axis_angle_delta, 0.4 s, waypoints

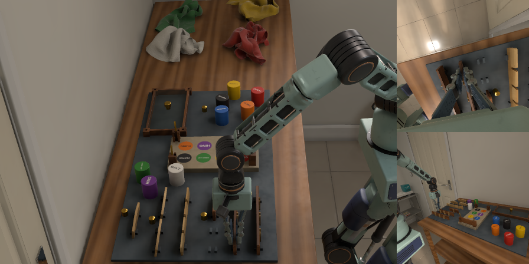R 491 201 53, -1 0 -100, 99 -10 -1, 7. Base. Camera 548 1333 1261, 1 -80 -60, -100 4 -7

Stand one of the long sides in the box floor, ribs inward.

position: -0.1 -1.0 2.9; rotation: -0.06 -0.16 0.99 2.5; gripper: 0.0
base: 0.0 0.0 0.0
